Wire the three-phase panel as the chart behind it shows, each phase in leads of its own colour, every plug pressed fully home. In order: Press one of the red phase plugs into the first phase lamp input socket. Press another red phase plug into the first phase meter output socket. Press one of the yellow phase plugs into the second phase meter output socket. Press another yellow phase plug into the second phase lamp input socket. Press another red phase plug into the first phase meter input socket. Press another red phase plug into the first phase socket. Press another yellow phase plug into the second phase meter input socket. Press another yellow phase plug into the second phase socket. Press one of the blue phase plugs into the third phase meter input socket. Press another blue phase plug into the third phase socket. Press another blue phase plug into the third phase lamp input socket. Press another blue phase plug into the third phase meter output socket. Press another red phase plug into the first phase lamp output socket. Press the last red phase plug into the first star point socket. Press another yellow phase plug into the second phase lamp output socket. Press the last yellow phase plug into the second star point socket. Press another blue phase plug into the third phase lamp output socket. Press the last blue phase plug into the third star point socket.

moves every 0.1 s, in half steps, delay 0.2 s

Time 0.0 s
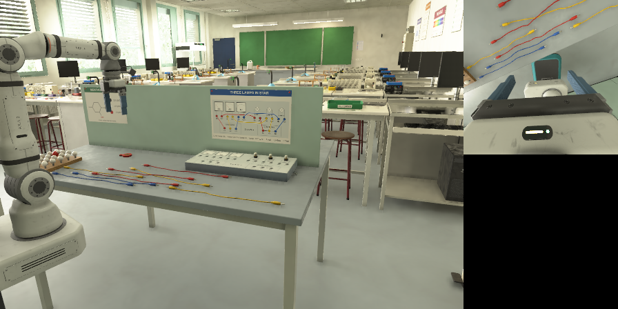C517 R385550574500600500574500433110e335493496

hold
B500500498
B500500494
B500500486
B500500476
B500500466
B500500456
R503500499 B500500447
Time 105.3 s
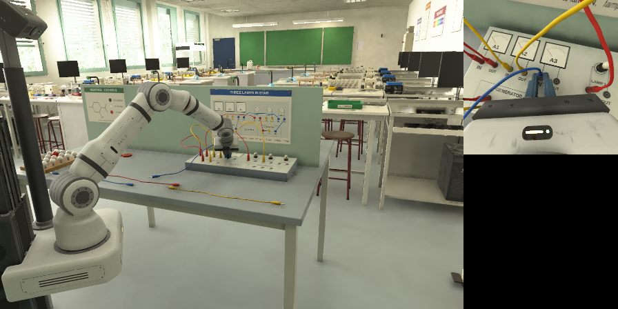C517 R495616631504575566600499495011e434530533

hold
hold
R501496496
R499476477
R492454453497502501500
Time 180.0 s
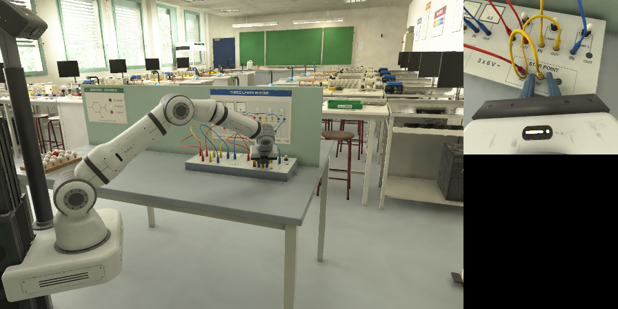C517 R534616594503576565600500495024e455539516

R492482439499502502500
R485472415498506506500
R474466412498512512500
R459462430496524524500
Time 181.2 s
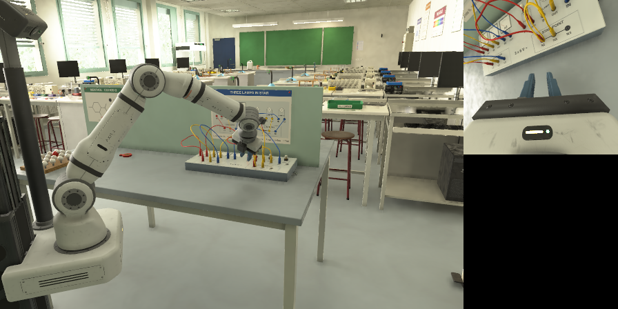C517 R511596568496580560573544447024e434512500

R438454484495540541500
R436452484495540541500
R438452484495540541500
R438454484495540541500
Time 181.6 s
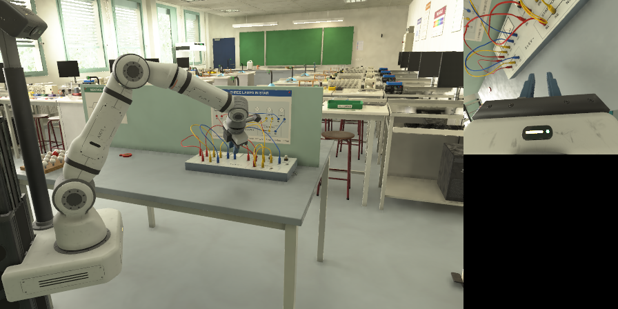C517 R498587565490580559540558429024e424505496

R438454484495540541500
R438454484495540541500
R437452486495540541500
R437452486495540541500
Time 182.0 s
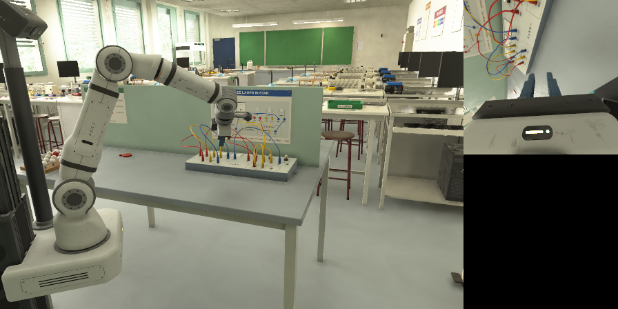C517 R486577562485579560501561421024e414500492

R439452487495540541500
R438452484495540541500
R438452484495540541500
R438452484495540541500
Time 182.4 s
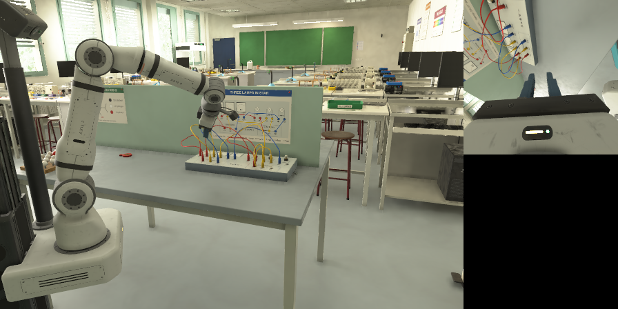C517 R473568559481576562462553424024e402496487

R440452485495540541500
R440454485497540541500
R439452487497540541500
R439452487495540541500
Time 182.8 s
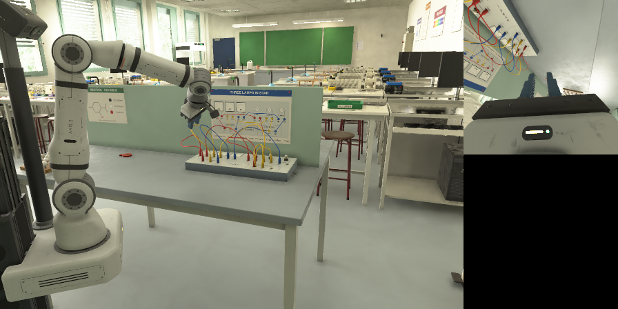C517 R460558555479572566429535439024e390494481

R441452487495540541500
R442454485495540541500
R447458487497536537500
R467472491497522522500
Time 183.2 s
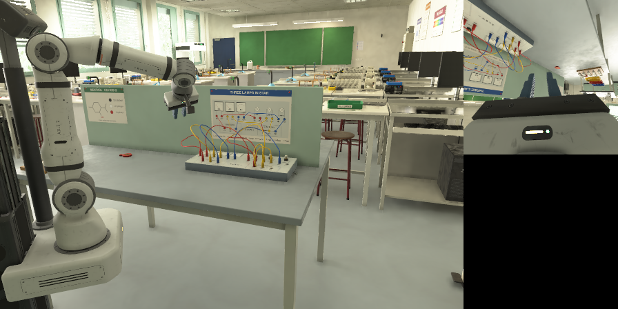C517 R448549553479568570408510462024e377493475

hold
R500500500499500502500
hold
R498500499500500500500
